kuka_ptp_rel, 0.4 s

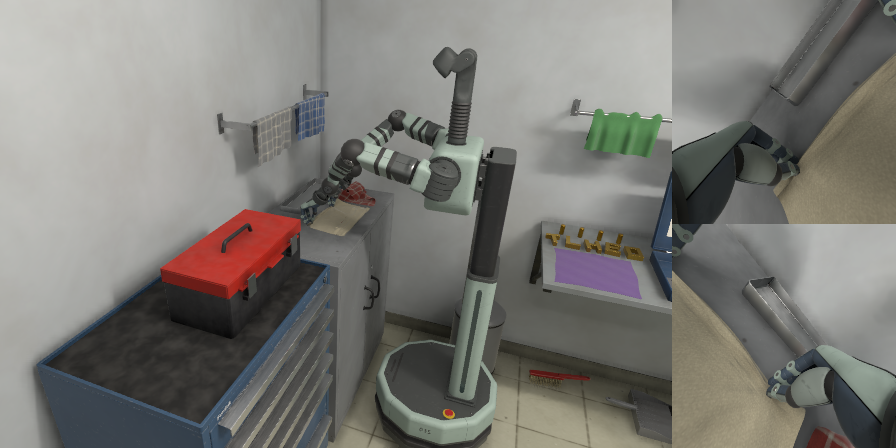R joints 105 29 47 95 40 24 -23, 579 -184 913, 0 0 -100, 100 -8 0, 0, tips 14 33 105, 20 42 106, 6 39 106, -11 38 103. L joints 105 -2 43 77 39 12 -12, 599 15 913, 0 0 -100, -100 7 0, 0, tips 11 -33 105, 17 -41 105, 3 -39 106, -11 -38 102. Torso joints 798. Base. Camera -88 1589 1734, 31 -85 -44, -94 -35 2

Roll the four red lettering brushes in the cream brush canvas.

R: PTP_REL {A1 1.35, A2 1.02, A3 1.26, A4 1.65, A5 1.98, A6 -0.04, A7 0.35}
L: PTP_REL {A1 1.89, A2 0.51, A3 0.71, A4 2.00, A5 0.99, A6 -0.14, A7 0.77}
